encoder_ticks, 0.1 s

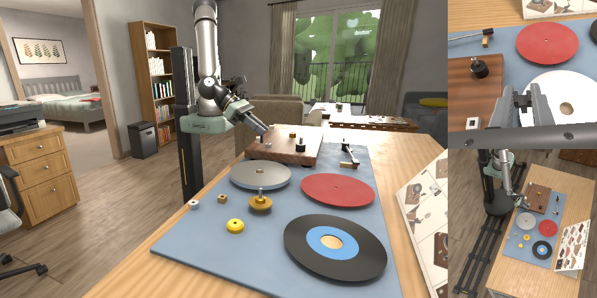R joints 63 34 2 109 89 45 45, 453 -437 143, 82 -2 -57, -3 -100 1, 19. Torso joints 527. Base. Camera 663 -1148 343, -41 85 -33, 90 43 -4
2768,2441,2066,3293,3061,2558,2564,19,527,0,0,2048

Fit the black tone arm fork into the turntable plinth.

2754,2394,2083,3384,3122,2540,2502,0,527,0,0,2048
